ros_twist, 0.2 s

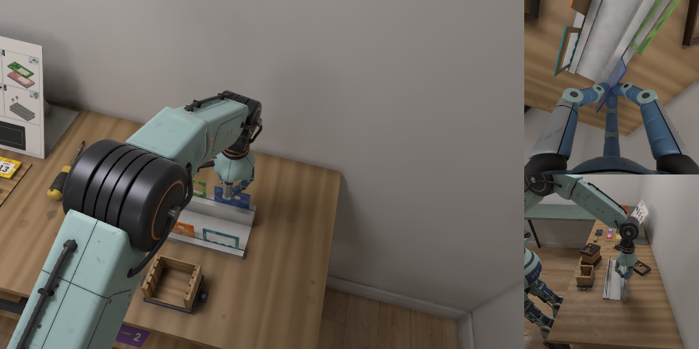R 607 -54 923, 0 0 -100, 100 5 0, 4, tips 0 -11 147, 8 5 146, -8 5 146. Base. Camera 97 -197 1701, 59 9 -80, 28 -95 10

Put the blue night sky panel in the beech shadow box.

twist: {linear: {x: 0.000, y: 0.000, z: 0.000}, angular: {x: 0.00, y: 0.00, z: 0.00}}
gripper: {position: 0.000}
thumb: {thumb_x: 0.000, thumb_y: -0.009, thumb_z: -0.001}
index: {index_x: 0.000, index_y: 0.000, index_z: 0.000}
middle: {middle_x: 0.000, middle_y: 0.000, middle_z: 0.000}
cmd_vel: {linear: {x: 0.000, y: 0.000}, angular: {z: 0.00}}
